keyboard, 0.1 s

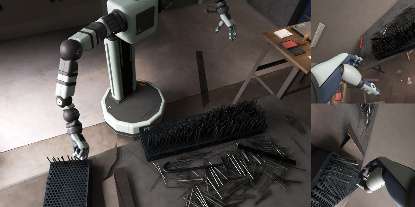R -308 1011 519, -31 68 -66, 88 -5 -46, 0, tips 16 33 91, 16 45 92, 6 36 57, -8 35 51. L 397 752 1134, 0 100 0, -73 0 68, 81, tips 13 10 103, 18 -89 104, 3 -89 105, -11 -90 102. Base. Camera 1161, 3 76 65, 100 -4 0

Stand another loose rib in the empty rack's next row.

-
